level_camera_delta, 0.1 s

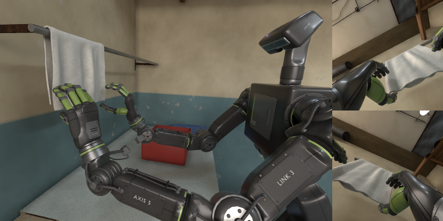R -224 88 624, -94 -32 -10, 33 -94 -4, 60, tips 15 9 124, 21 84 125, 4 84 125, -13 85 122, -28 87 109. L -262 82 436, -85 -34 40, -33 94 9, 60, tips 15 -9 124, 21 -84 125, 4 -84 125, -13 -85 122, -27 -87 109. Base. Camera 487, 1 21 98, 100 -4 0

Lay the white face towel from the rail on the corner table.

R481499506500504502499i500500500l500500500 L481499505500499503500t500500500i500500500r500500500l500500500 B500500500
